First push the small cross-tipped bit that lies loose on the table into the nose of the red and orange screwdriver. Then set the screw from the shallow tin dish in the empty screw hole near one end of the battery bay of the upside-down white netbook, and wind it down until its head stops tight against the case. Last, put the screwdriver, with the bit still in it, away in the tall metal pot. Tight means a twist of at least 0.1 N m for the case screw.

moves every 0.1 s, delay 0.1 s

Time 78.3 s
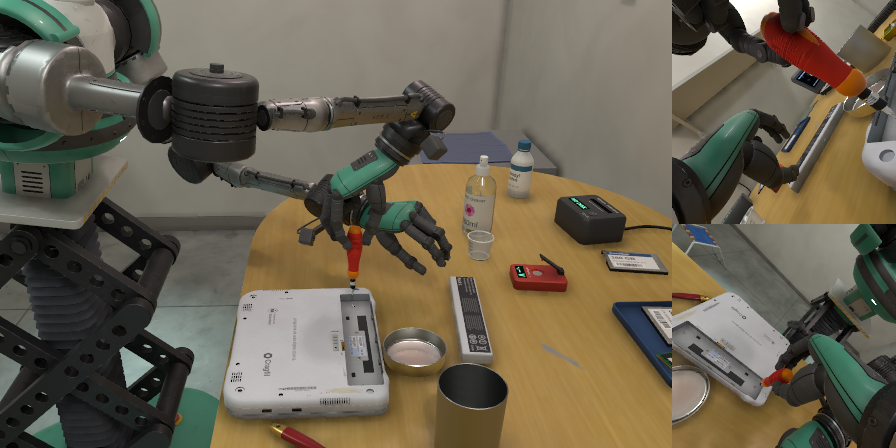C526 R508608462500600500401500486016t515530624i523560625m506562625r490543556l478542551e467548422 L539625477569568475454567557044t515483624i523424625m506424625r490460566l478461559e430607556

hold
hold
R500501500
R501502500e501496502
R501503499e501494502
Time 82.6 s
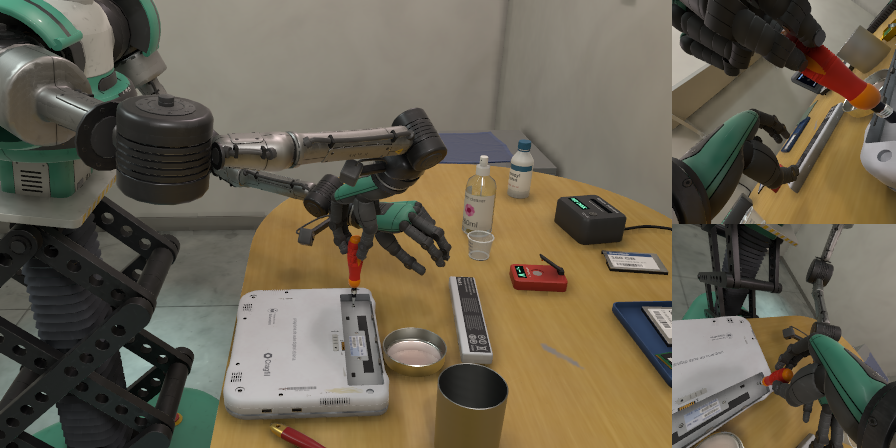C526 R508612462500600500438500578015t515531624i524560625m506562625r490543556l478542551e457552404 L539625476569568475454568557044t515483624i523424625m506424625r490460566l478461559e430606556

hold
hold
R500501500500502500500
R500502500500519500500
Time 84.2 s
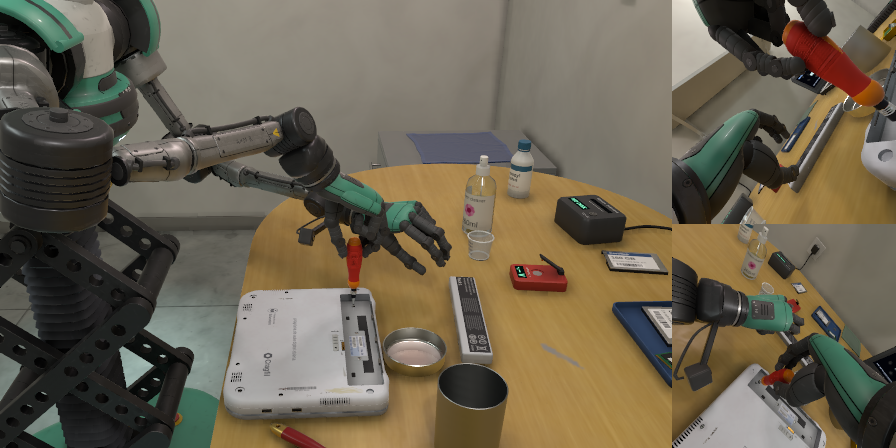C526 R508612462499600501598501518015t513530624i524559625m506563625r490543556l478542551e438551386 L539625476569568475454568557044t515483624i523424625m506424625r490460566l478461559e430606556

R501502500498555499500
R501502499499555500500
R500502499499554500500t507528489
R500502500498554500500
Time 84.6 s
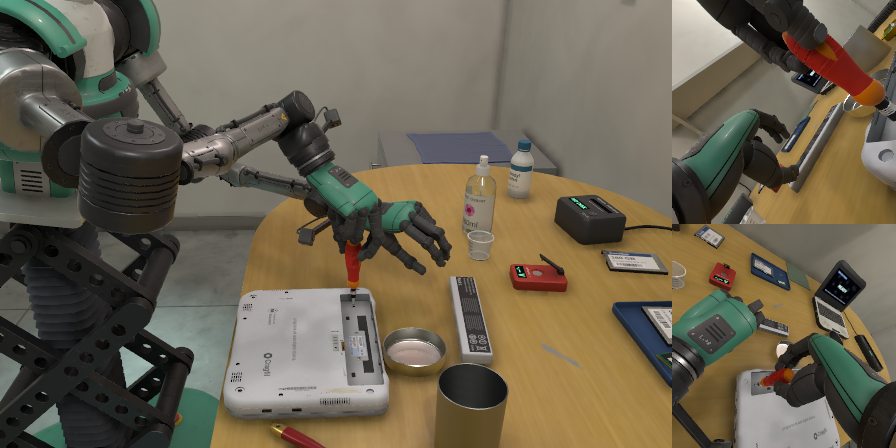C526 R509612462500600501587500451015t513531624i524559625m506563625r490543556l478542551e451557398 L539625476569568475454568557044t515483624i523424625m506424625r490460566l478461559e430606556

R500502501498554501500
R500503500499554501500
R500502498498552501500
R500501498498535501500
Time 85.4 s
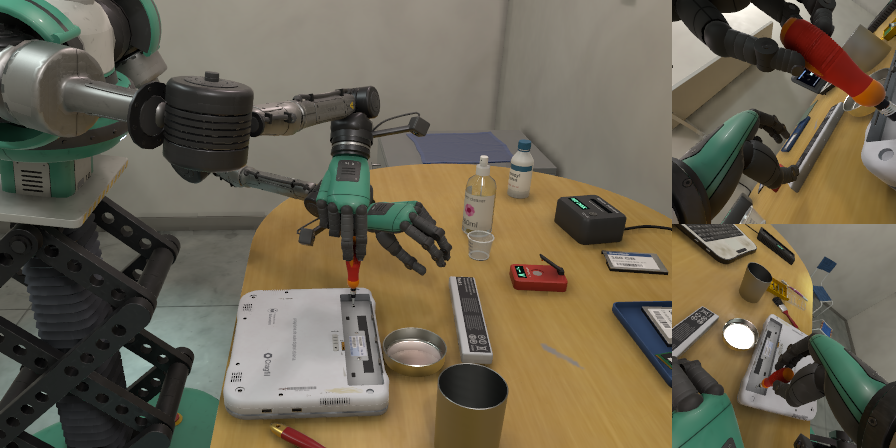C526 R509612462501600500486501401015t515531624i524559625m506563625r490543556l478542551e465550419 L539625477569568475454568557044t515483624i523424625m506424625r490460566l478461559e430606556

R500500500500499500500i497487495
R500500500499492501500e500493499
R500501500499486502500e500486498
R500499500499490501500t503526490
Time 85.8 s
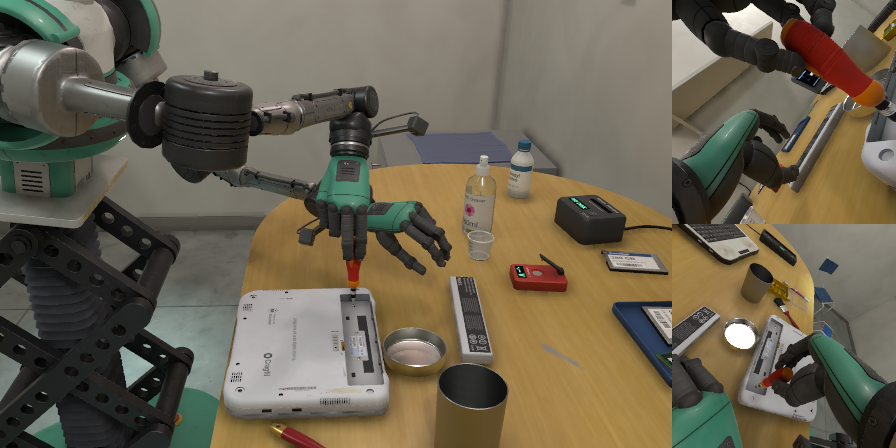C526 R509612462500600500490500400015t517531624i524560625m506562625r490543556l478542551e465548419 L539625476569568475454567557044t515483624i523424625m506424625r490460566l478461559e430606556

R499498499500493500500e500489498
R500497499500477500500
R500497499500457501500t500519494i498489496m500489495
R499498500500448501500t499520493e484485469
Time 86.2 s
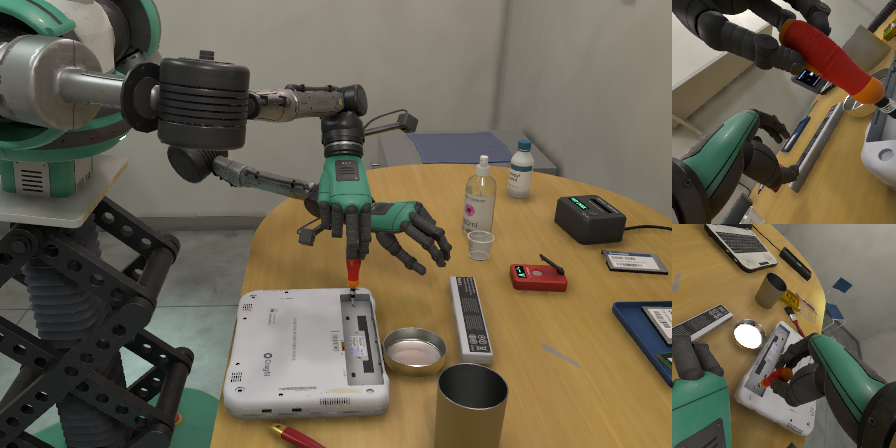C526 R509611462500600500513500401015t519531624i523561625m506561625r490543556l478542551e464543416 L539625477569568475453567557044t515483624i523424625m506424625r490460566l478461559e430606556

R498498500501446500500t499523492i498488496m500488495
R499498500501446500500t499526490i498487495m499488494e473489461
R499499500501446501500t499527489m499487494
R500499501501445501500e466496463
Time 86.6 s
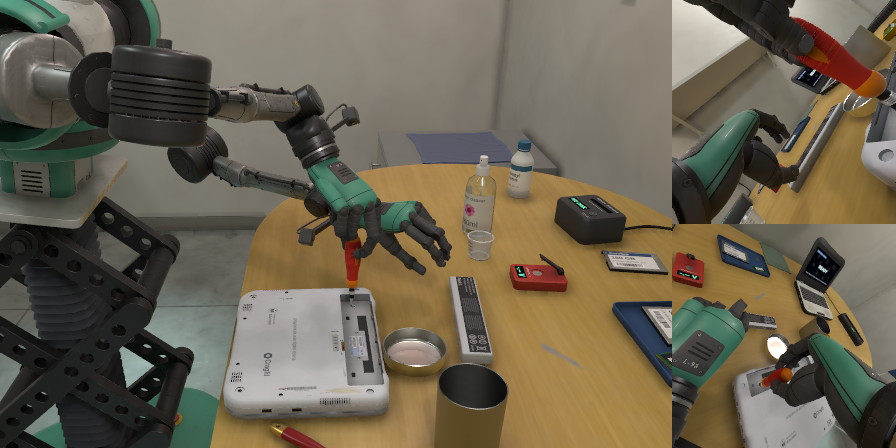C526 R509611462499600499580500439015t519531624i523560625m507561625r490543556l478542551e456538402 L539625476569568475454568557044t515483624i523424625m506424625r490460566l478461559e430606556

R500499501501446500500i498487495
R500499500502448500500
R500500500502451501500e475499481
R500500500502456501500
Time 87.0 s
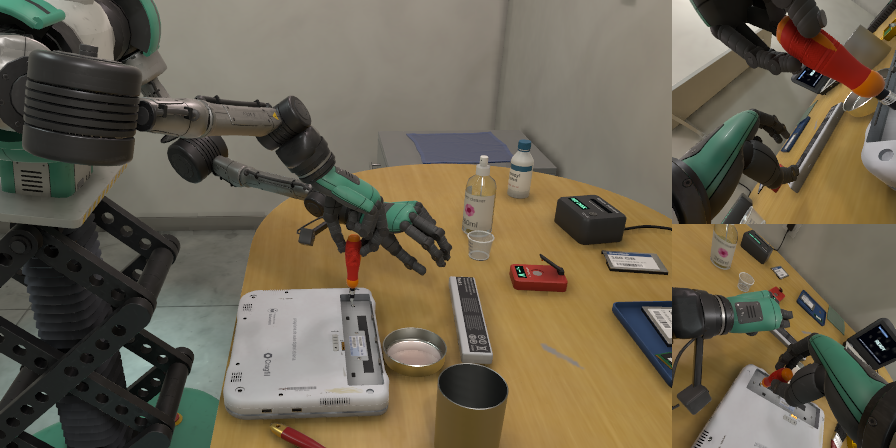C526 R508610462499600499599501514015t518531624i523560625m506561625r490543556l478542551e442537388 L539625476569568475454568557044t515483624i523424625m506424625r490460566l478461559e430606556

R501499500502461500500t498527490
R501499499501464500500
R501499499501465500500
R501499500501465501500e508501505
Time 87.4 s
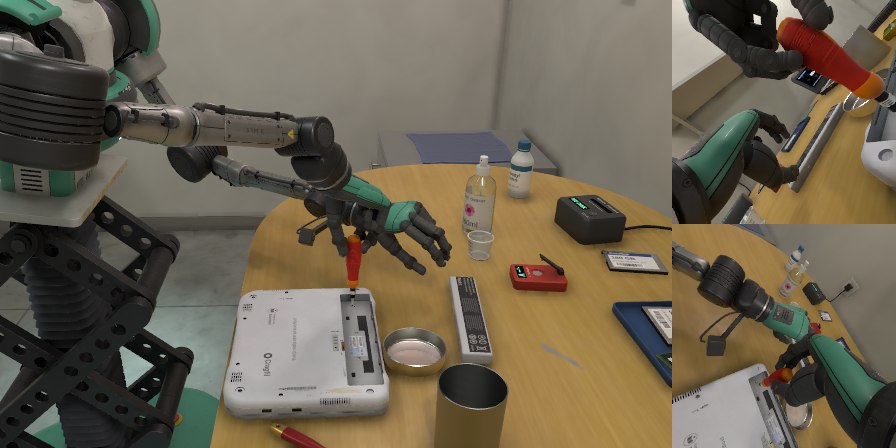C526 R508610462499600499573501568015t517531624i523560625m506562625r490543556l478542551e438536385 L539625476569568475454568557044t515483624i523424625m506424625r490460566l478461559e430606556

R500500500501464501500
R501499501501460500500
R500499501502454500500e522511517
R500499500502449500500
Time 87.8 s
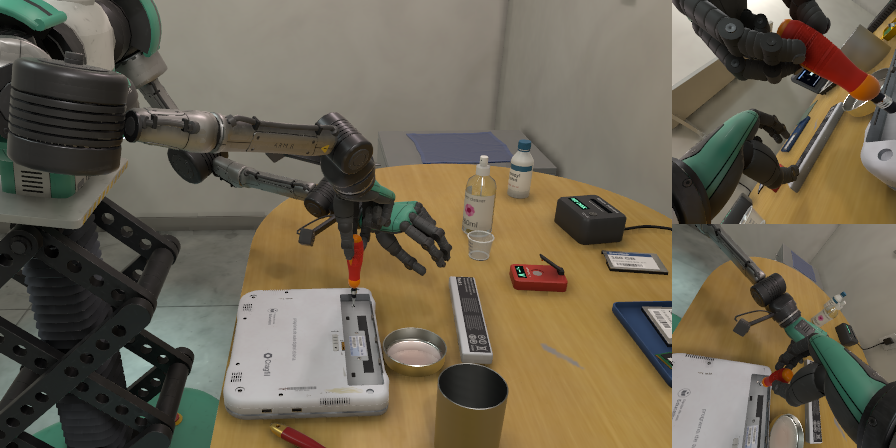C526 R509611461499600499529502596015t516531624i523560625m506562625r490543556l478542551e442539388 L539625476569568475454567557044t515483624i523424625m506424625r490460566l478461559e430607556

R501498500501446500500
R500500500501445500500e535508538
R500501501501445500500
R501501500500445500500e530502545
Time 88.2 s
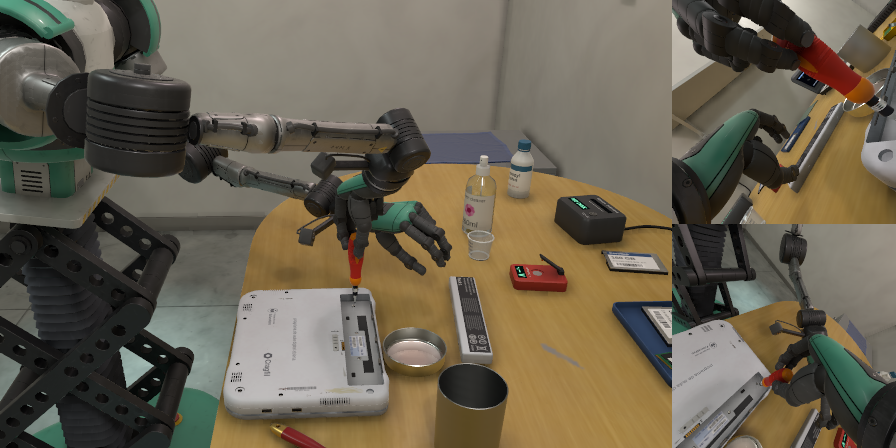C526 R509611462500600500454500589015t516531624i523560625m506562625r490543556l478542551e455543400 L539625476569568475454567557044t515483624i523424625m506424625r490460566l478461559e430606556

R501501500499445500500
R500501499499444500500e521499543
R500502499499445500500
R500501499499455500500
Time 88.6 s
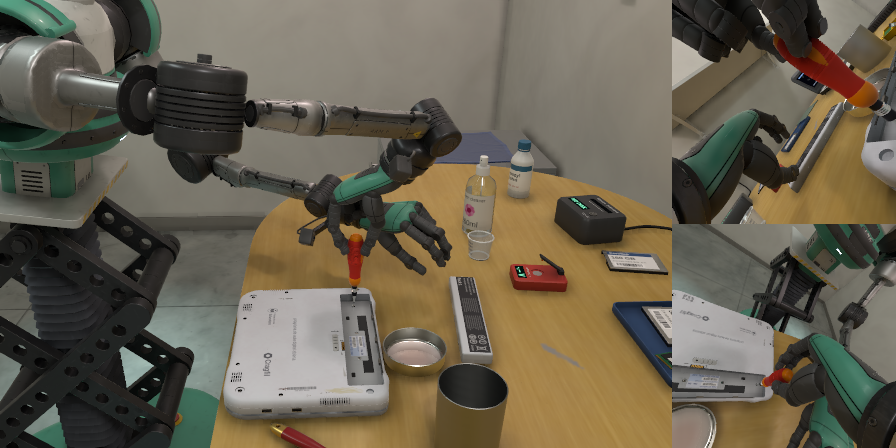C526 R509611462499600501404499527015t516531624i523560625m506562625r490543556l478542551e465544418 L539625476569568475454567557044t515483624i523424625m506424625r490460566l478461559e430606556

R500500500499476500500
hold
Rt498521493i498491497m500489495
R500500499499500500500t498519493i499492497
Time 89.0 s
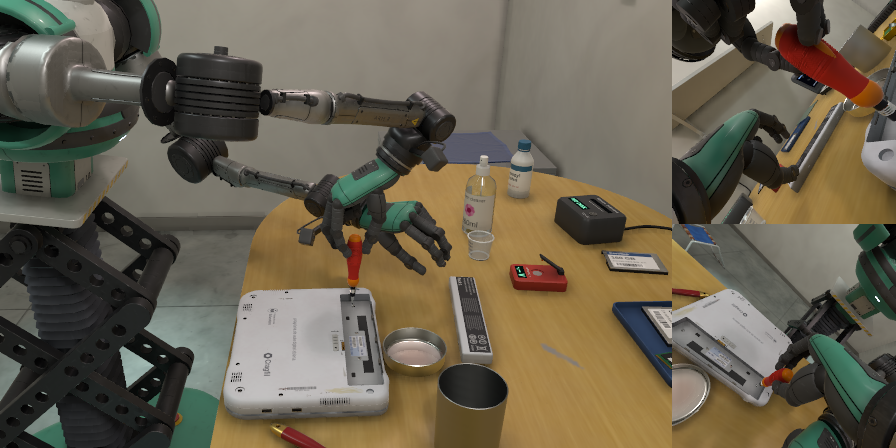C526 R508611462499600500401499486015t516531624i523560625m506562625r490543556l478542551e468544425 L539625476569568475454568557044t515483624i523424625m506424625r490460566l478461559e430606556

hold
hold
R501499500
Re501495503
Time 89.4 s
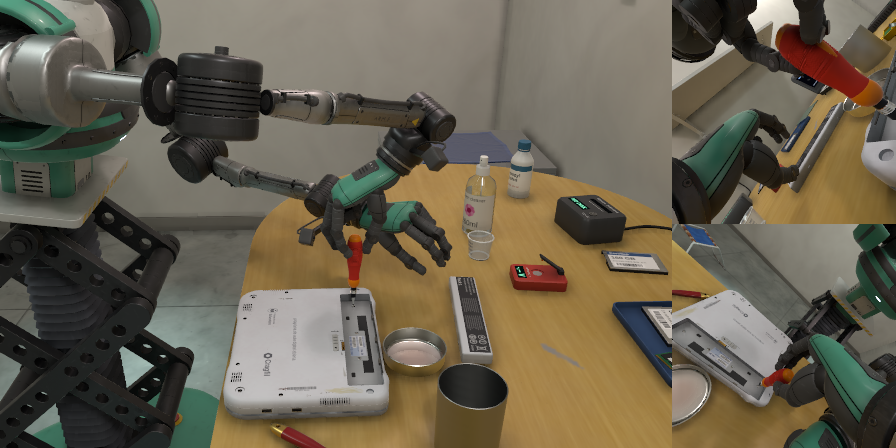C526 R509612462499600500401499486015t514530624i524559625m507563625r490543556l478542551e468544425 L539625476569568475454568557044t515483624i523424625m506424625r490460566l478461559e430606556

hold
hold
R500499500t502520494i498493498
R500499500
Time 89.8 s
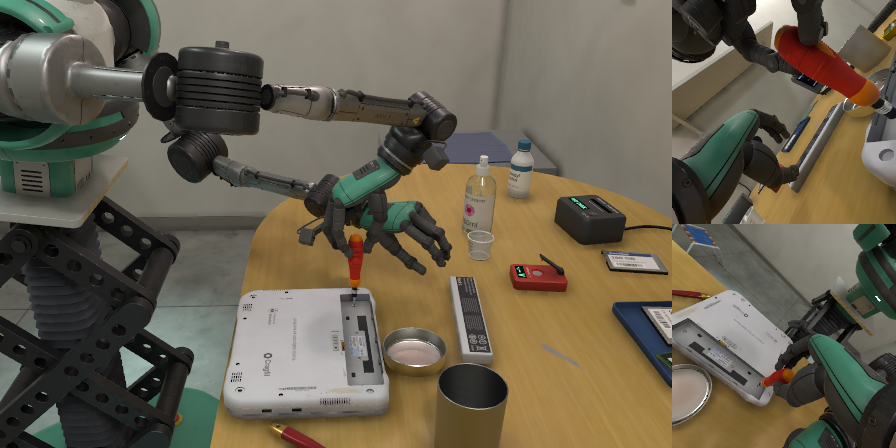C526 R509611462499600499401499486015t513530624i524559625m507563625r490543556l478542551e468543426 L539625476569568475454568557044t515483624i523424625m506424625r490460566l478461559e430606556

hold
R499500501
R499500502
hold
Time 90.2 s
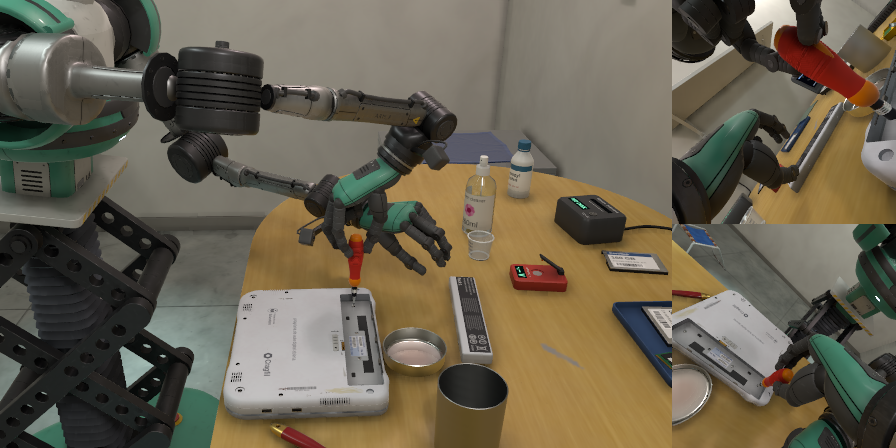C526 R509611462499600499401499486016t514530624i524559625m507563625r490543556l478542551e468543426 L539625476569568475454567557044t515483624i523424625m506424625r490460566l478461559e430606556

hold
R500499500
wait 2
R499500500t503520493
R499501499
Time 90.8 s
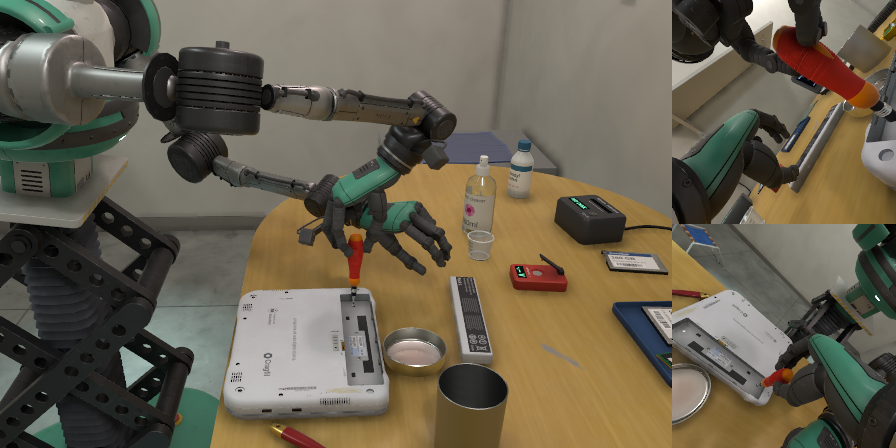C526 R509611462499600499401499486016t514530624i524559625m507563625r490543556l478542551e468543426 L539625476569568475454567557044t515483624i523424625m506424625r490460566l478461559e430606556

R500502499
R500503500500504500500
R500503500500521499500
R499503500500541499500t502522492i498491496m499487494
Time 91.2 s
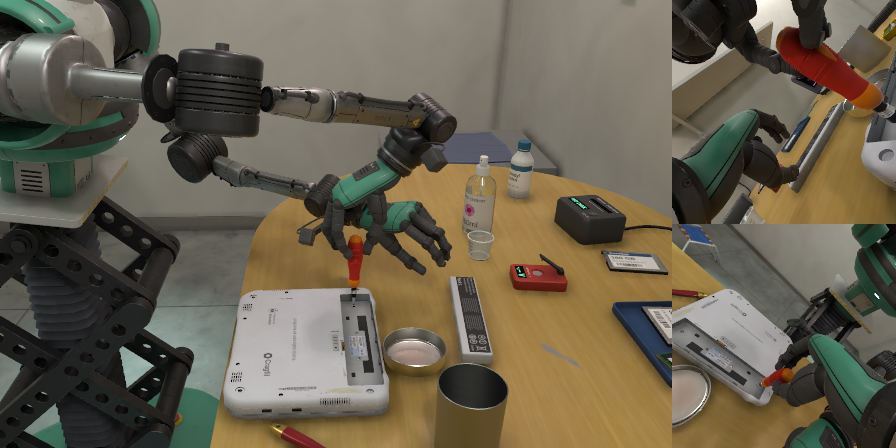C526 R509612462499600500401499488015t515530624i524560625m507562625r490543556l478542551e468543426 L539625476569568475454568557044t515483624i523424625m506424625r490460566l478461559e430606556

R500502499500551500500t503525491i498489496m499486494
R500502499500554500500t504528489i498489496m499485493
R500502499499554500500
R499502500499554500500t505528489
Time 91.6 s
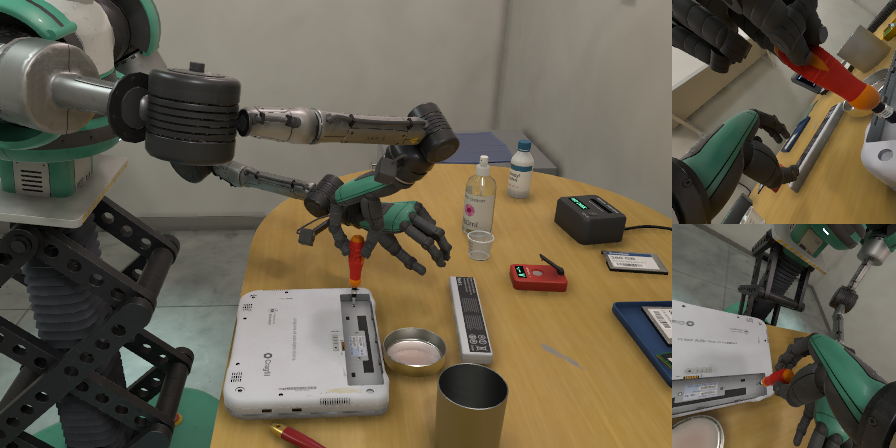C526 R509612462500600500415500552015t514530624i524559625m507562625r490543556l478542551e463546413 L539625476569568475454567557044t515483624i523424625m506424625r490460566l478461559e430606556

R499502500500554500500
R499502500500554499500
R499503499500554499500
R499503499499554500500
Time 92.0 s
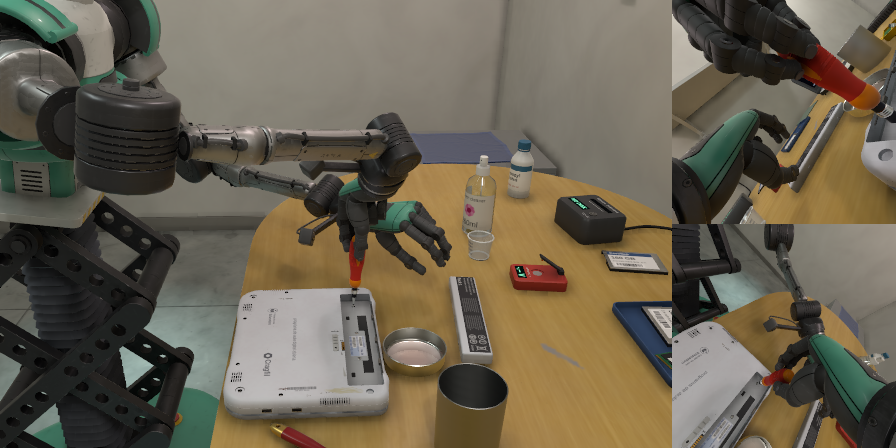C526 R509612462499600499477501597015t514530624i524559625m507563625r490543556l478542551e451546396 L539625476569568475454568557044t515483624i523424625m506424625r490460566l478461559e430606556

R499503499499554500500
R499503499499553499500t506528489
R499503498498550496500
R499503499497549496500
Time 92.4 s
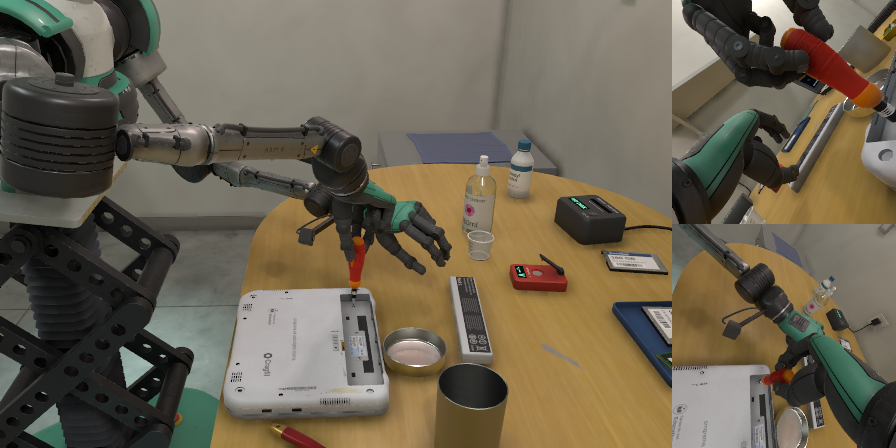C526 R509612462499600498551502586015t514530624i524559625m507563625r490543556l478542551e439543386 L539625476569568475454568557044t515483624i523424625m506424625r490460566l478461559e430606556

R499503500500555499500
R500502501502560500500
R501502500501559500500
R501502500500556499500t507528489
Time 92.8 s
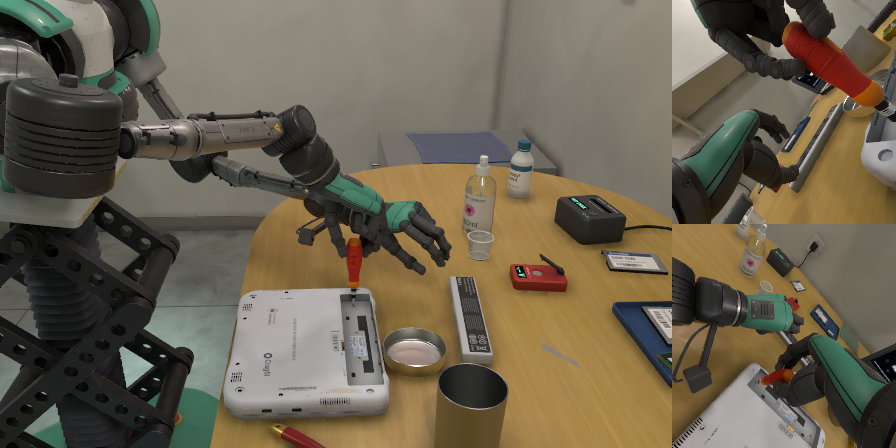C526 R508612462499600499597501526015t514530624i524559625m507563625r490543556l478542551e440543386 L539625476569568475454568557044t515483624i523424625m506424625r490460566l478461559e430606556

R501502499499554499500
R500502499498554499500
R500502500498554500500
R500501500498554500500
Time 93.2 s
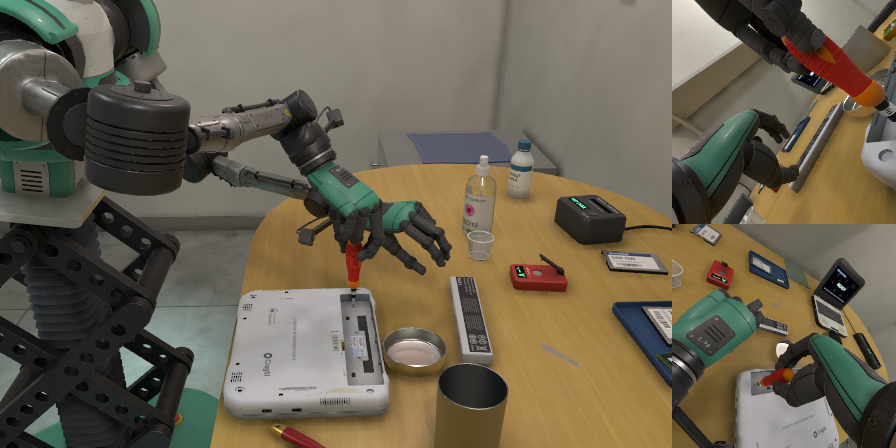C526 R509612462500600501581501441015t515531624i524559625m507563625r490543556l478542551e452547398 L539625476569568475454568557044t515483624i523424625m506424625r490460566l478461559e430606556

R500501500498554500500
R500502500498554500500
R499503500498552500500
R499502500499536500500
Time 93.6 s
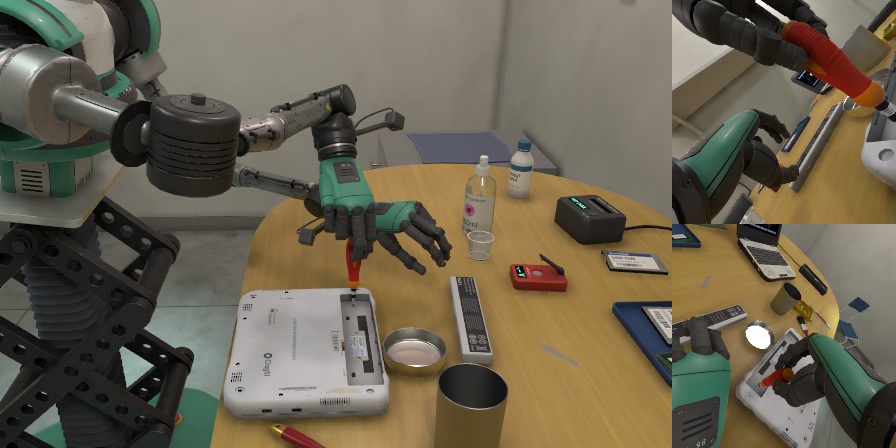C526 R509612462499600500516501401015t515531624i524559625m507563625r490543556l478542551e462554413 L539625476569568475454567557044t515483624i523424625m506424625r490460566l478461559e430606556

R500501499499516500500
hold
hold
R500500500500499500500
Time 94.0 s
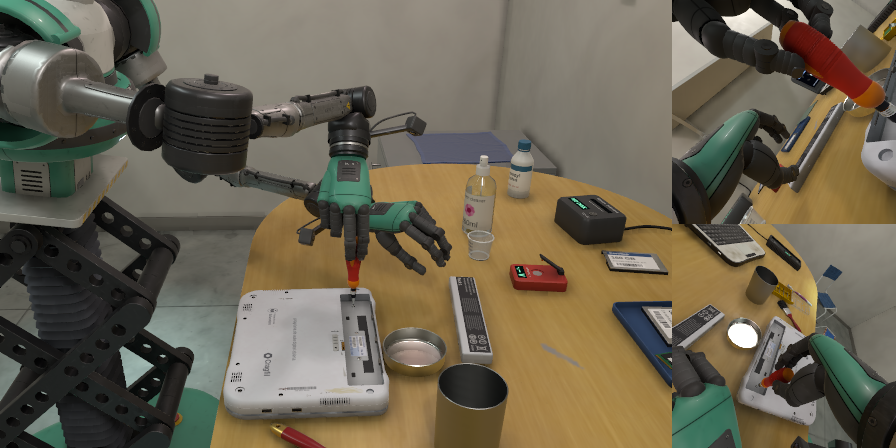C526 R509612462500600500493500400015t516531624i524559625m507563625r490543556l478542551e465550419 L539625476569568475454568557044t515483624i523424625m506424625r490460566l478461559e430606556

R500500500500493500500e500493498
R499501499499487500500e499486495
R499499499499490500500
R499497499500492500500e499489496
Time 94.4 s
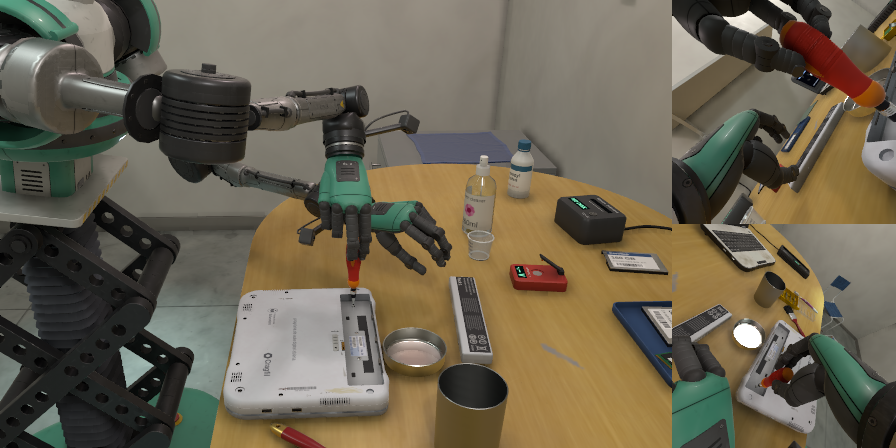C526 R509612462500600500503500400015t517531624i524560625m507563625r490543556l478542551e465547418 L539625477569568475454568557044t515483624i523424625m506424625r490460566l478461559e430606556

R500497499500477500500
R500498500500459501500t501519494i498491497m499489495e489485477
R499498500500449501500t499520493
R499497500501447500500t499523492i498489496m499488495e478486465
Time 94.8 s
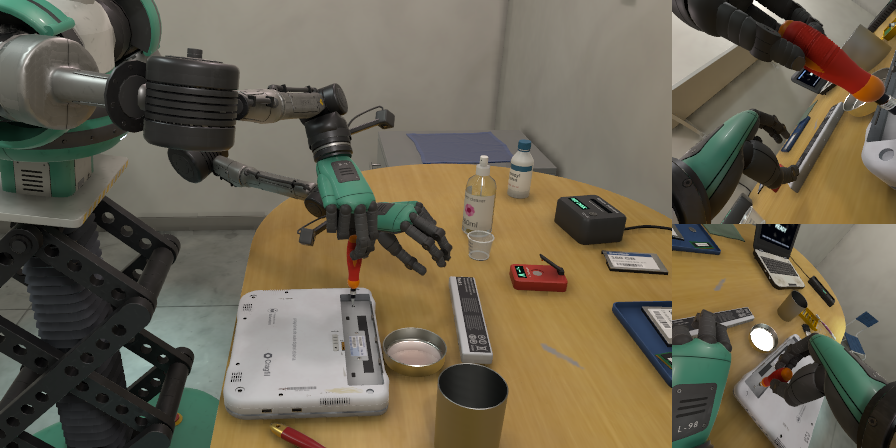C526 R509611462499600499546500411015t520531624i524560625m506561624r490543556l478542551e463542413 L539625476569568475454568557044t515483624i523424625m506424625r490460566l478461559e430606556

R499498500501446500500t499526490i498488495m499487494
R499499500501446501500t500527489i498487495m499486493
R499499500501446501500e465496463
R500498501501447500500t499527490
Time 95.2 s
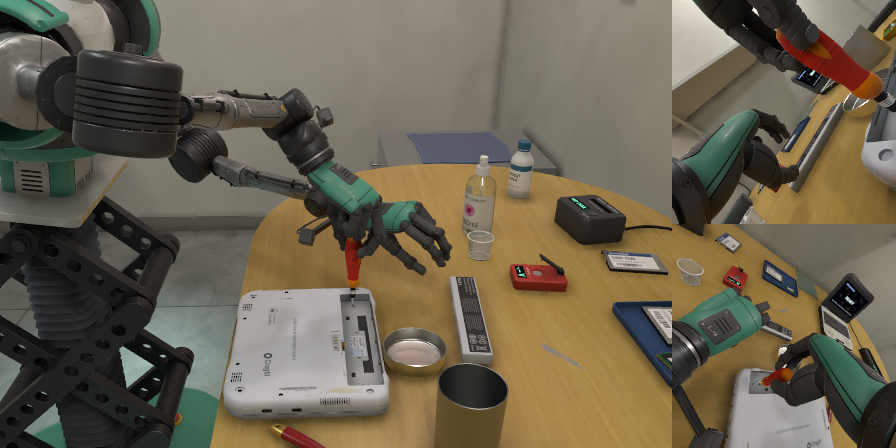C526 R509611462499600499596501471014t519531624i524560625m505561624r490543556l478542551e452538397 L539625476569568475454567557044t515483624i523424625m506424625r490460566l478461559e430606556

R500498501501449500500
R500500500501452501500e477498482
R501500499502456501500
R501500500502461501500
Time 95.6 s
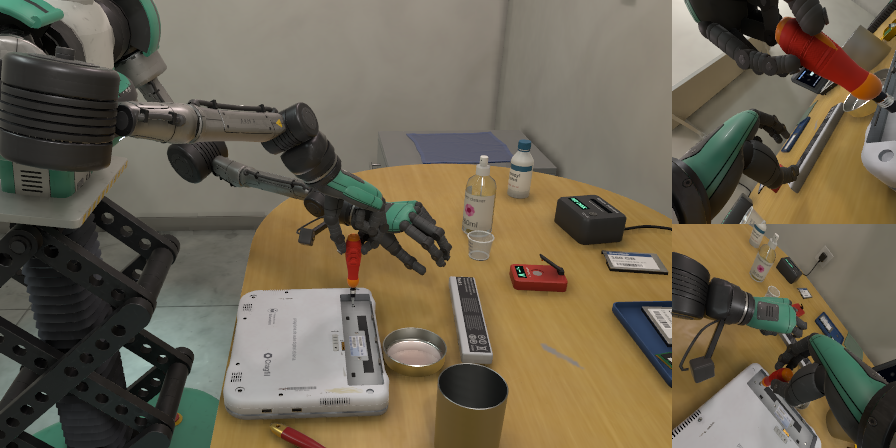C526 R508610462499600498590502543014t518531624i524560625m505561624r490543556l478542551e440537386 L539625476569568475454567557044t515483624i523424625m506424625r490460566l478461559e430606556

R501499500502464500500t498526489
R501498500501464500500
R501499500501464500500e509503506
R500499500501463500500
